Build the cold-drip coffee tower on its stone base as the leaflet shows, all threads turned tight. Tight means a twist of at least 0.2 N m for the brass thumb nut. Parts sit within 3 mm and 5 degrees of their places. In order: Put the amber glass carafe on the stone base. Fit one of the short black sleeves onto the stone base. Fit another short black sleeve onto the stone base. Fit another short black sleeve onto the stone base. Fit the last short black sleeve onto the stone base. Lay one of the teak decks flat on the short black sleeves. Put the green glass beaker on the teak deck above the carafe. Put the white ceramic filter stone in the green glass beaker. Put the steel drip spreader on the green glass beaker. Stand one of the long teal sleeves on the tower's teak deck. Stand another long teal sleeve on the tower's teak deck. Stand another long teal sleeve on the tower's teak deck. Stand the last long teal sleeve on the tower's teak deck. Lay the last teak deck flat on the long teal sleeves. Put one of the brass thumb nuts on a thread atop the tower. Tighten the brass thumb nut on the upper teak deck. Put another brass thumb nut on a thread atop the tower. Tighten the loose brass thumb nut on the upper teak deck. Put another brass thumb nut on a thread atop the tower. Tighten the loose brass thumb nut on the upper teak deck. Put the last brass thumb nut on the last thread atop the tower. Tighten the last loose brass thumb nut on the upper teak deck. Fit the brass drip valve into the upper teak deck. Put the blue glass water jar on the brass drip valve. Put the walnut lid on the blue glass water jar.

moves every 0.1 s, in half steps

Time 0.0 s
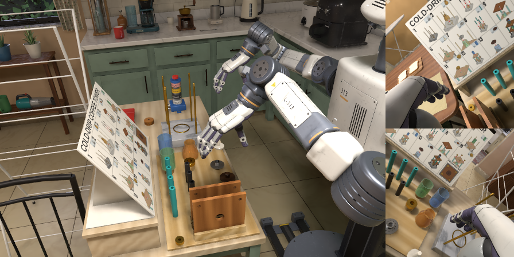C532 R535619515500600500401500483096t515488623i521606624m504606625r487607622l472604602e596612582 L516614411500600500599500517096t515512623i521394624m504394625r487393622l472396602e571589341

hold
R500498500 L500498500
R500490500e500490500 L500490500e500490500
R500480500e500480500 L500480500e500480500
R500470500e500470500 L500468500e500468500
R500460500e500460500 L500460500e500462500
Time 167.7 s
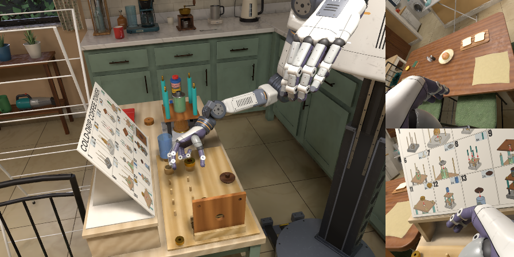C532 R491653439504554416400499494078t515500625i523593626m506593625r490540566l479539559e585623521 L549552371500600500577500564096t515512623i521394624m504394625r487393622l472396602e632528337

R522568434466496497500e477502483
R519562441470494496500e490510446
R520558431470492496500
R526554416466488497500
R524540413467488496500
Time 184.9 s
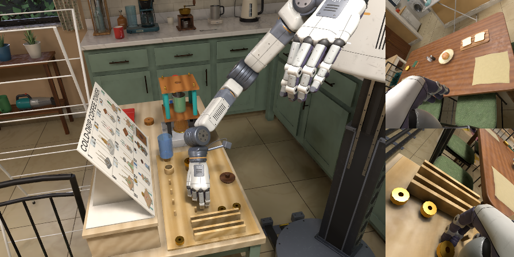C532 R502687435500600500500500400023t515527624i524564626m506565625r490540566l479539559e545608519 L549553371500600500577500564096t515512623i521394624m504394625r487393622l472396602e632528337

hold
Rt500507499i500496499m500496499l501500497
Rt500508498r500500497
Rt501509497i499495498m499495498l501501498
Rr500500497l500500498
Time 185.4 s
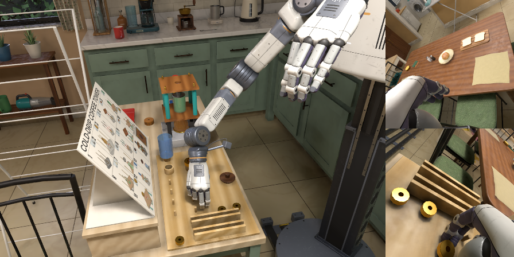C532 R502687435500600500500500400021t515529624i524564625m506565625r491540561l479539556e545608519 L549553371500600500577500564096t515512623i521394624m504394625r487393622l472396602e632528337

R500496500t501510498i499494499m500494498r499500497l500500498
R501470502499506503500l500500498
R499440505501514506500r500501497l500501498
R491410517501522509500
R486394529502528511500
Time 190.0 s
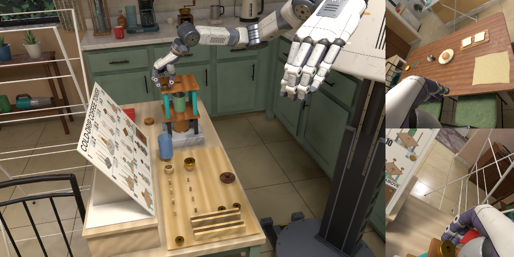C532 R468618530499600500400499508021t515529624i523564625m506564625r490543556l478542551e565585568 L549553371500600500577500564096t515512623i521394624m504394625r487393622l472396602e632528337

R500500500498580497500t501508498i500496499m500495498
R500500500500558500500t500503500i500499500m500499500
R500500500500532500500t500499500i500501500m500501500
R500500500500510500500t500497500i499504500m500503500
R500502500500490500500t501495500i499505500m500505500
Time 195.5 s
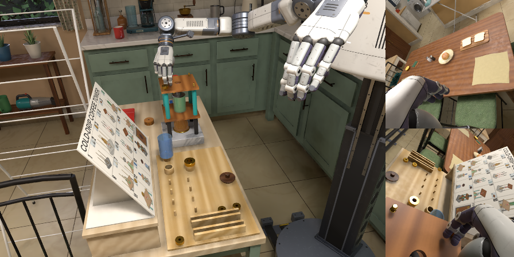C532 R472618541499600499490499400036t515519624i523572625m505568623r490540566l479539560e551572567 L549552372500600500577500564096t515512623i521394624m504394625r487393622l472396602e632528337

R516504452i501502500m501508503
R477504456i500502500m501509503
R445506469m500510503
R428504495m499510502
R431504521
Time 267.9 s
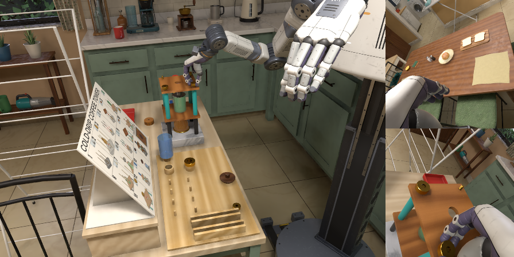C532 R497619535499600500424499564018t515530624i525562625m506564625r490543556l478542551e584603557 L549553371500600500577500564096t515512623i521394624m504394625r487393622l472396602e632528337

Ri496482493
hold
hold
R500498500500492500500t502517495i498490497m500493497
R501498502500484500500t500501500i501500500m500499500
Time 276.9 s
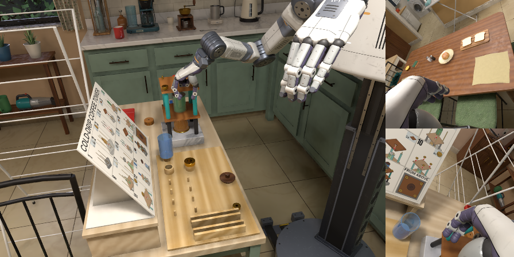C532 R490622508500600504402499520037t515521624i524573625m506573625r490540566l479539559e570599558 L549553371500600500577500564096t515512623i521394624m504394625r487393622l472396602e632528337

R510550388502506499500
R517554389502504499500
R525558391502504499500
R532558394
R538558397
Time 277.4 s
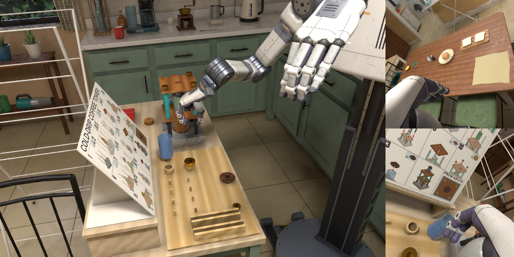C532 R494635482501600506403500524037t515521624i524573625m506573625r490540566l479539559e562609540 L549553371500600500577500564096t515512623i521394624m504394625r487393622l472396602e632528337

R542560400
R547562401e512536429
R549562405e517532433
R551564408497500499500e522528434
R555566411e528528436
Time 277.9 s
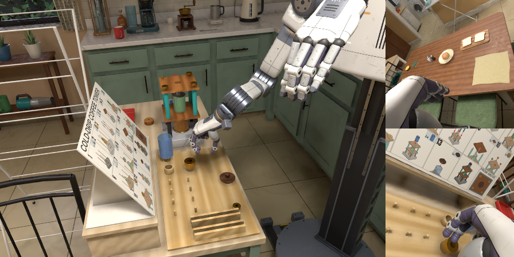C532 R507651456501600505403500524037t515521624i524573625m506573625r490540566l479539559e565618523 L549553371500600500577500564096t515512623i521394624m504394625r487393622l472396602e632527337

R559566413497498499500
R560566415496496500500
R562566419496496500500
R564570422496496500500
R566574425496494500500e530510455
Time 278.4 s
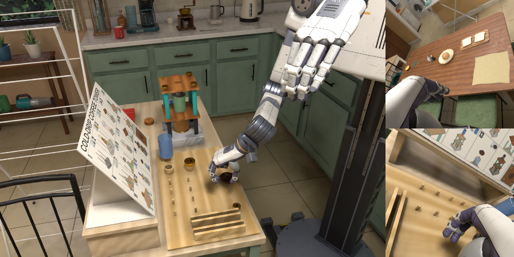C532 R522668435501600502402501522037t515521624i524573625m506573625r490540566l479539559e574623508 L549553371500600500577500564096t515512623i521394624m504394625r487393622l472396602e632528337

R558574437496494500500e505502469
R545568454496494500500e495500480
R526550473
R512526489498498501500
hold
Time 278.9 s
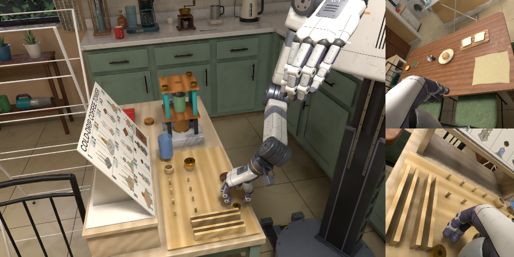C532 R529680427500600500402500518037t515521624i524573625m506573625r490540566l479539559e575624503 L549553371500600500577500564096t515512623i521394624m504394625r487393622l472396602e632528337

hold
hold
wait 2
R501514502
R501528502499498498500t500505500i500496500m500495500
R501536502
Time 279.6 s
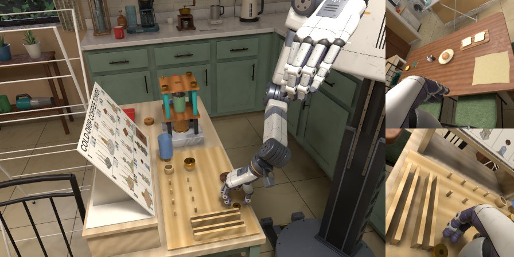C532 R530682427500600500402500518035t515522624i524572625m506572625r490540566l479539559e576624503 L549553371500600500577500564096t515512623i521394624m504394625r487393622l472396602e632527337

R499534503t500505500i500496500m500495500
R501522502t500504500i500496500m500495500
Rt500504500i500496500m500495500
Rt500504500i500496500m500495500
Rt500499500i500496500m500499500
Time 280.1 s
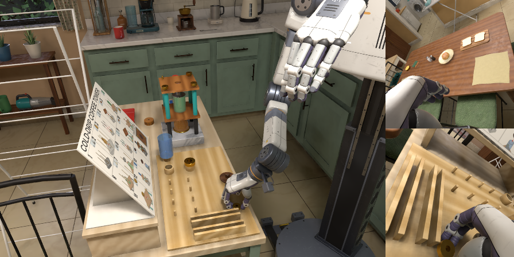C532 R530687427501600500402501517022t515528625i524566625m506564626r490540566l479539559e576624503 L549553371500600500577500564096t515512623i521394624m504394625r487393622l472396602e632527337

R500500500t500503499i500499500m500498499
Rt501509498i499498499m500496498r500500498l500500499
Rt502515496i499496499m500494498r500500497l500500497
R497484502t501515496i499494499m499494498l501500497
R495454507i499493498m499493497r500500497
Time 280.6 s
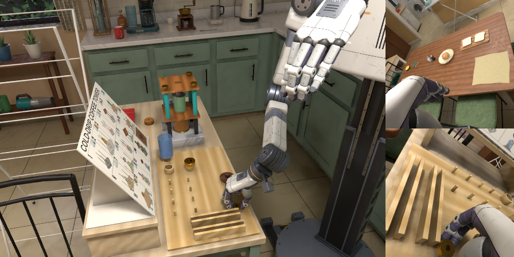C532 R530687427501600500402501517020t515530624i524566625m507564625r490540564l479539557e576624503 L549553371500600500577500564096t515512623i521394624m504394625r487393622l472396602e632528337

R487426521i499492498m499492497r500500497l501501497e485494530
R475408540m500492497r500500497e475490544
R462404559r500500497l500500498
R455408570m500493498r500500497l500500498
R452414576
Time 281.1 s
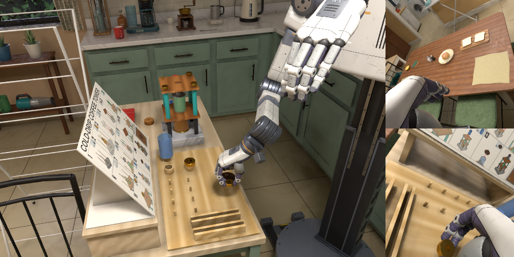C532 R524668436501600500402501517019t515530624i524565625m506563625r491540560l479539554e571621514 L549553371500600500577500564096t515512623i521394624m504394625r487393622l472396602e632527337

R452420581501498502500
R449424584r499501498l500501499e464468574
R449428587502498499500e463462576
R445430589502498499500e466456577
R446434591r500502499l500501499e475454577
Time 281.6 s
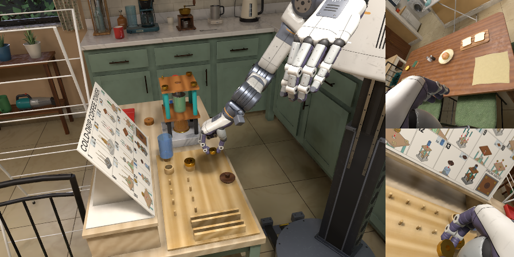C532 R511647458501600500401501516019t515530624i524565625m506563626r490541557l479541552e563613532 L549553371500600500577500564096t515512623i521394624m504394625r487393622l472396602e632527337

R445436594500496500500e477448580
R448438594500496500500e482444582
R448440594500496500500
R446440595501496502500
R446442595503496501500
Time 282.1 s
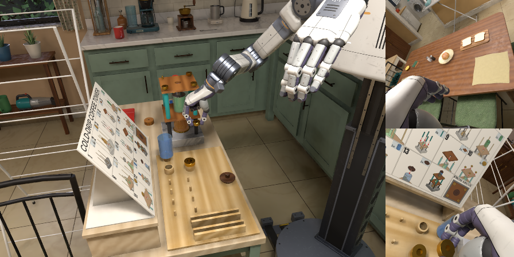C532 R498632481501600500401501513019t515530624i524565625m506563626r490542556l478541551e560600551 L549553371500600500577500564096t515512623i521394624m504394625r487393622l472396602e632528337

R447446597502496499500
R447446600500496500500
R448448602500496500500
R448450602501494502500
R447452604501494502500e522468534
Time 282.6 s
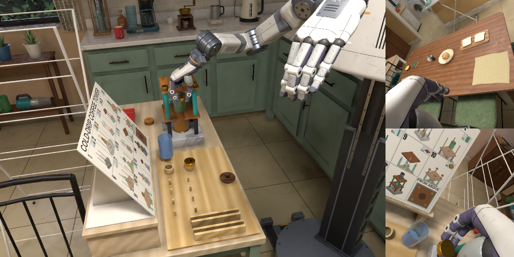C532 R485619506501600501400501508019t515530624i524565625m506563626r490542556l478541551e563588564 L549553371500600500577500564096t515512623i521394624m504394625r487393622l472396602e632528337

R449454603501494502500
R450456605500494500500
R451460607500494500500
R452464608500494500500
R454468612501494502500
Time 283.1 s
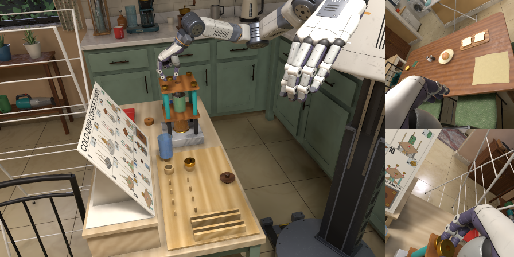C532 R472609531501600500400501503019t515530624i524565625m506563626r490542556l478541551e567583569 L549553371500600500577500564096t515512623i521394624m504394625r487393622l472396602e632528337

R456476613501494502500e497480511
R460492611
R465510603500496500500
R475532581500494500500
R486548552
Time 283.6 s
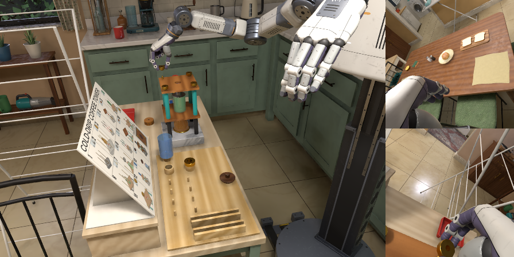C532 R464608555501600500400501499019t515530624i524565625m506563626r490542556l478541551e566580570 L549553371500600500577500564096t515512623i521394624m504394625r487393622l472396602e632528337

R495546524
R500528507
hold
hold
R500498500
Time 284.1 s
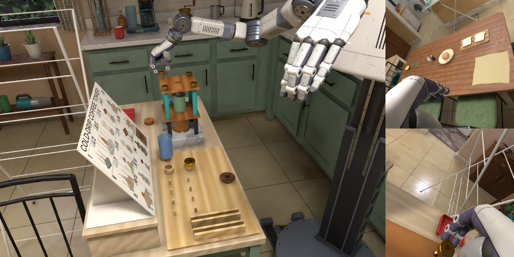C532 R463615560501600500400501497019t515530624i524565625m506563626r490542556l478541551e567582570 L549553371500600500577500564096t515512623i521394624m504394625r487393622l472396602e632528337

hold
R500500500500498500500
R500502500501498502500
R503504501501498506500
R504508500501500506500t500513496r500501499
R504510500
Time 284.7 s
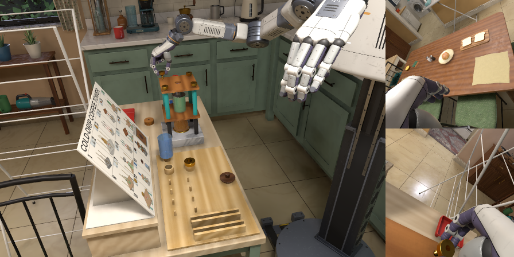C532 R463615560498600501400498496019t515530624i524565625m506563626r490542556l478541551e568583569 L549553371500600500577500564096t515512623i521394624m504394625r487393622l472396602e632528337

R500510500
R498512501
R500512500
R500512500
R500508500
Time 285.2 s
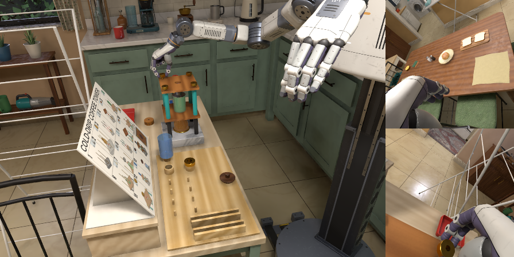C532 R463618560498600501400498497019t514530624i524565625m506563626r490543556l478541551e569584569 L549553371500600500577500564096t515512623i521394624m504394625r487393622l472396602e632528337

hold
hold
R500502500498530497500
R498502501497562495500
R499502503498580497500
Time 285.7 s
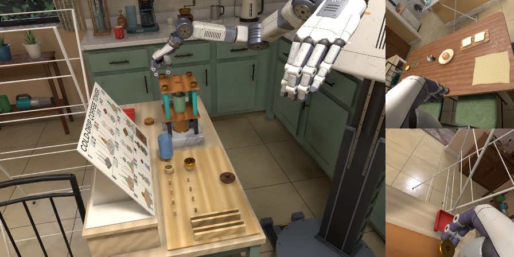C532 R463619560499600500401499515019t514530624i524565625m506563626r490543556l478541551e568585568 L549553371500600500577500564096t515512623i521394624m504394625r487393622l472396602e632528337

R499502503499578498500t501510498i499494498m500495498
R499502503500558500500t500503499i500498499m500498499e477502488
R498502501500534500500t500499500i500501500m500501500
R501502502500510500500t500498499i500504500m500504500
R501502502499490498500t500496500i500506500m500506500
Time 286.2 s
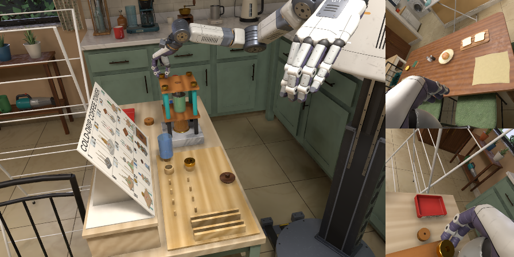C532 R463619560500600500416500554023t513527624i524566625m506564625r490543556l478541551e564586565 L549553371500600500577500564096t515512623i521394624m504394625r487393622l472396602e632527337

R500502500499448498500t501491500i500510500m500511500r500498504l500500503
R499500498500410500500i500507500r500499503l500499503
R500500500500390500500t501495500m500505500r500498507l501498506
R501498502499392503500r500499504l500499504
R499498503499392503500l500500503
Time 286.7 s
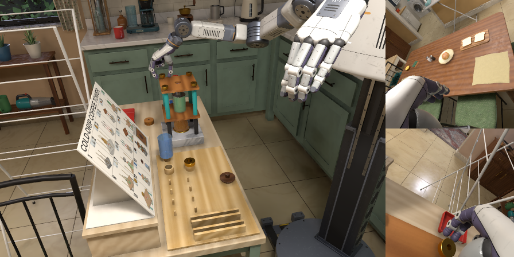C532 R463619560501600500401501490041t514519624i524575625m506574625r490541562l479540556e567582569 L549553371500600500577500564096t515512623i521394624m504394625r487393622l472396602e632528337

R498498501498394501500r500500502l500500502e462460506
R497498499498392501500
R496500498498386501500r500500502
R499498498498402501500r500500502l500500501
R498494501499442503500
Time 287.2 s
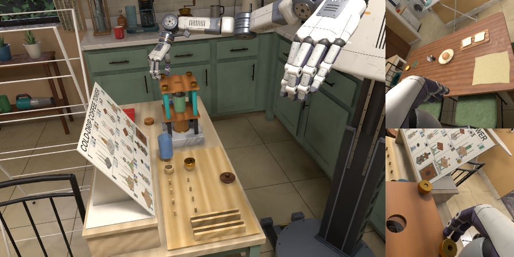C532 R463619560501600500445500416041t515519624i524575625m506574625r490540565l478540559e552572567 L549553371500600500577500564096t515512623i521394624m504394625r487393622l472396602e632527337

R501498502
R503500501500496500500l501499501
hold
hold
R502498508
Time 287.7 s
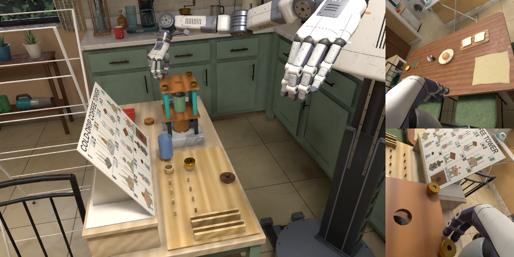C532 R463619560500600500454500411041t515519624i524575625m506574625r490540566l479539560e549570567 L549552371500600500577500564096t515512623i521394624m504394625r487393622l472396602e632527337

R503496517
R488498532
R473500545
R480498550i499497500
R506500547i498493500
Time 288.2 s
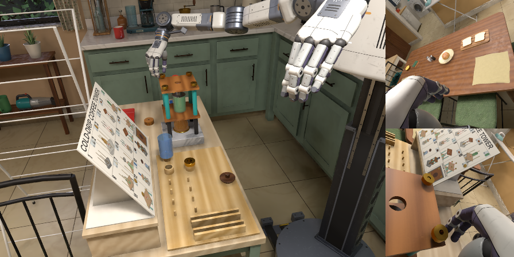C532 R460618567500600499453499411044t515519624i525581626m506574625r490540566l479539560e543566564 L549553371500600500577500564096t515512623i521394624m504394625r487393622l472396602e632527337

R538504526i498491500
R562502508i499491500e568544530
R571502483i501493499
R564500459i503499500
R534502446i502502500m501502500
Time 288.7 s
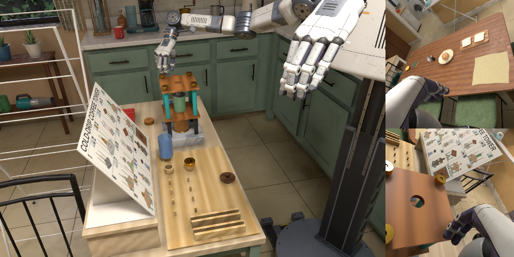C532 R471618568499600499452499412035t515519624i523570625m505568623r490540566l479539560e556574569 L549552372500600500577500564096t515512623i521394624m504394625r487393622l472396602e632528337

R497506446i501504500m502508502
R459508468m502508502
R434506494m502510502
R430504526m500508502
R444504546
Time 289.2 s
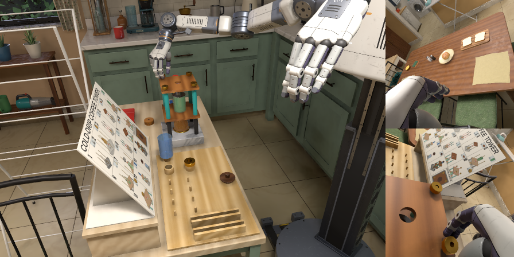C532 R463618562500600499454500411043t515519624i524576625m508579626r490540566l479539560e549571566 L549553371500600500577500564096t515512623i521394624m504394625r487393622l472396602e632528337

R477500552m499497500
R511498547i499494500m499496499
R542500524i500494500
R560502505i500495500
R566502478e584540535
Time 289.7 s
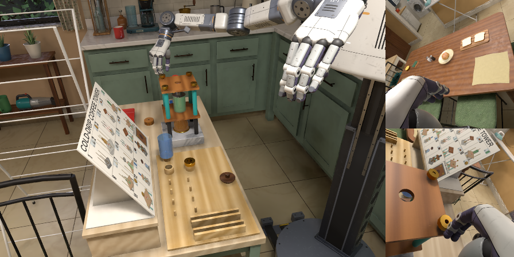C532 R465618571500600499453499412039t515519624i522570625m507575625r490540566l479539560e549569567 L549553371500600500577500564096t515512623i521394624m504394625r487393622l472396602e632528337

R557500458i502502500
R531504445i501502500
R498506448i500502500m502508503
R460506467i500502500m501509503
R436506493m500509503
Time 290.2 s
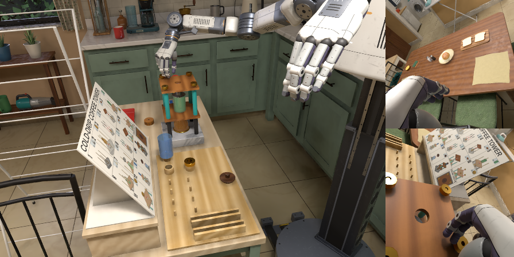C532 R470618561500600500454500411038t515519624i524573625m508571624r490540566l479539560e556574569 L550552371500600500577500564096t515512623i521394624m504394625r487393622l472396602e632528337

R430504522m499508502
R443504545
R475500553m499498499
R509498548i499495500m499496499
R542500524i499494500m500496499
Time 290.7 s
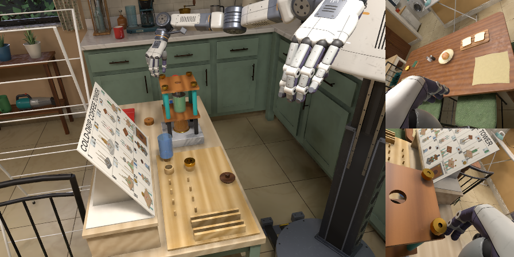C532 R460619570500600499453499412043t515519624i524577625m506577626r490540566l479539560e543566564 L549553371500600500577500564096t515512623i521394624m504394625r487393622l472396602e632527337

R561500502e570546529
R568502477i501497500
R557500458
R530504448i501502500
R496506449i501502500m502509503
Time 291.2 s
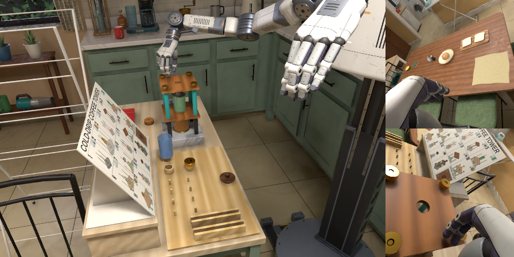C532 R472618566499600499453499412036t515519624i523572625m506568623r490540566l479539560e558576569 L550552372500600500577500564096t515512623i521394624m504394625r487393622l472396602e632527337

R460506467i501502500m501510503
R438506492m500511503
R432502523i500501500m499509502
R447504544
R479500549m499497499
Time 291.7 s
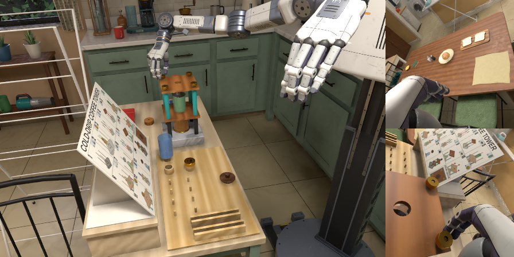C532 R461619565500600499454500411046t515519624i525580626m507580627r490540566l479539560e546569564 L549553371500600500577500564096t515512623i521394624m504394625r487393622l472396602e632528337

R506500547i498493499m499495499
R517498538i499491499
R512500525i500490499
R490500490
R468500461i500501500
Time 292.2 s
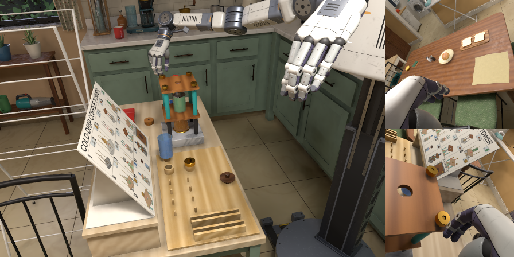C532 R462619572500600499453499412039t515519624i523571625m506575626r490540566l479539560e543566563 L550552371500600500577500564096t515512623i521394624m504394625r487393622l472396602e632527337

R469500462
R485500481i501503501
hold
hold
R501500502
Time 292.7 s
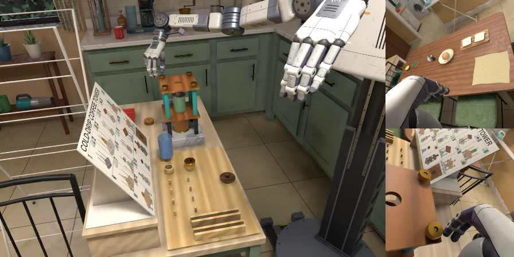C532 R458619567500600500453500412041t515519624i524574626m506575626r490540566l479539560e540566561 L549553371500600500577500564096t515512623i521394624m504394625r487393622l472396602e632527337

hold
hold
hold
R514500480
R529500467e553524532
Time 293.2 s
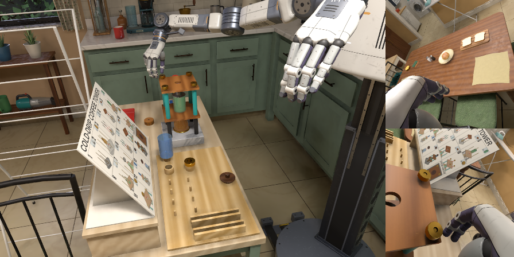C532 R458619566500600500454500411041t515519624i524574626m506575626r490540566l479539560e542567562 L549553371500600500577500564096t515512623i521394624m504394625r487393622l472396602e632527337

R530500476
R517498497
R498500517
R487502530i499497499
R493500541
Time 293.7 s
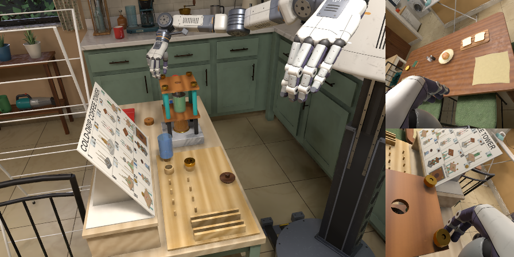C532 R461619565500600500454500411044t515519624i525580626m506575626r490540566l479539560e545568565 L549553371500600500577500564096t515512623i521394624m504394625r487393622l472396602e632528337

R506502543i499492499
R516502539i499490499
R511500528502500499500i500489499
R493498495i500493499
R472498459i501500500
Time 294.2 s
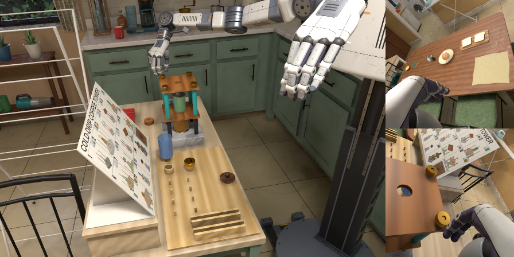C532 R462619572500600500453500412039t515519624i523571625m506575626r490540566l479539560e543566564 L549552372500600500577500564096t515512623i521394624m504394625r487393622l472396602e632528337

R483502443i501504501
R510502448
R526502476i501504501e541518523
R520496502
R500498521
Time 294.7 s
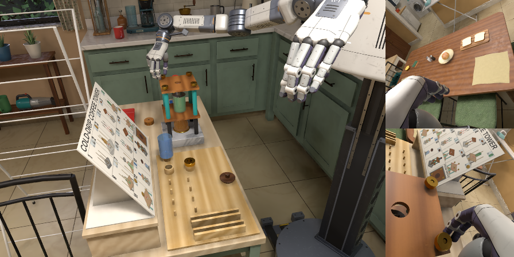C532 R462619563500600501453501412042t515519624i524577626m506575626r490540566l479539560e548569566 L549552371500600500577500564096t515512623i521394624m504394625r487393622l472396602e632527337

R487500530i499497499
R491502537i499493499
R506502543i498491499
R516502539i499490499
R512500530i500489498
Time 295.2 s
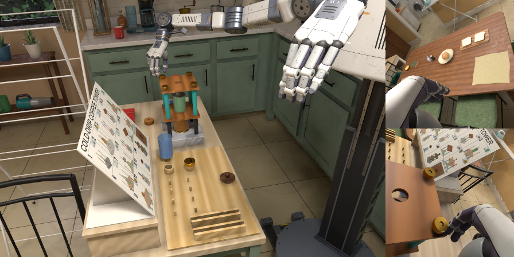C532 R461619571500600500453500412042t515519624i523576626m506575626r490540566l479539560e544566565 L549553371500600500577500564096t515512623i521394624m504394625r487393622l472396602e632527337

R493498495i501492499
R473498460i501500500
R483502443i500504501
R510502448i500506501e540520521
R526502476i500506501
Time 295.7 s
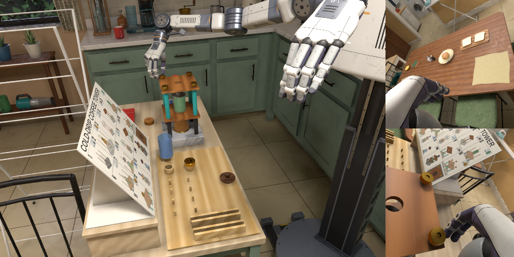C532 R459620563501600501453501412040t515519624i523573625m506575626r490540566l479539560e545568565 L548553371500600500577500564096t515512623i521394624m504394625r487393622l472396602e632527337

R521498500i500502500
R502498520
R487502530
R491502537i500494500
R505500541i500491500
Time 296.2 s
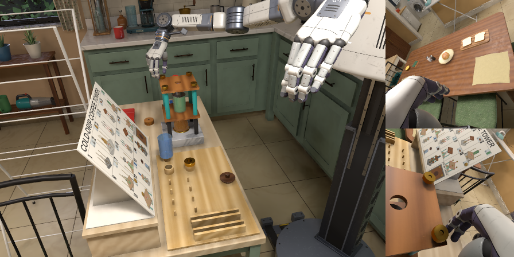C532 R460619566500600500453500412044t515519624i524581626m506575626r490540566l479539560e544566565 L549553371500600500577500564096t515512623i521394624m504394625r487393622l472396602e632527337

R516500539i500490499
R513500531i499487499
R495502499i500485498
R475500464i500494499
R479500443i500502500
